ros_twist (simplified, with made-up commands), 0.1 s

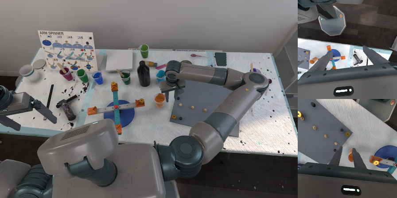R 476 -304 170, 0 0 -100, -8 100 0, 40. L 302 276 485, 0 0 -100, 0 100 0, 128. Base. Camera -55 -139 1098, 51 -3 -86, -18 -98 -7

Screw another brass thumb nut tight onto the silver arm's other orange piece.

right_twist: {linear: {x: -0.086, y: -0.259, z: 0.000}, angular: {x: 0.03, y: -0.02, z: 0.62}}
right_gripper: {position: 0.040}
left_twist: {linear: {x: 0.000, y: -0.003, z: 0.001}, angular: {x: 0.00, y: 0.00, z: 0.00}}
left_gripper: {position: 0.128}
cmd_vel: {linear: {x: 0.000, y: 0.000}, angular: {z: 0.00}}
